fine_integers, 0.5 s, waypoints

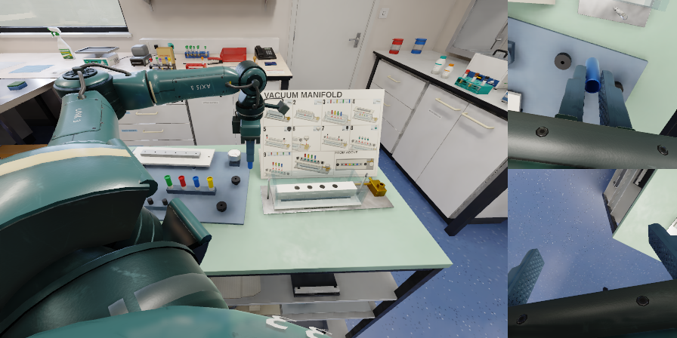R 397 -126 442, 0 0 -100, 0 100 0, 110. L 404 421 163, -1 0 -100, -66 -75 0, 15. Base. Head 47 40. Camera 87 62 514, 52 56 -64, 74 -68 0
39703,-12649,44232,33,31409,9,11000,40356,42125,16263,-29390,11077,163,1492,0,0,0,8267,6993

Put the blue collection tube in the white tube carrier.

39685,-12649,44237,32,31416,22,11000,54591,27910,14860,-29584,10620,-11,32,1,-5,-1,8245,6989
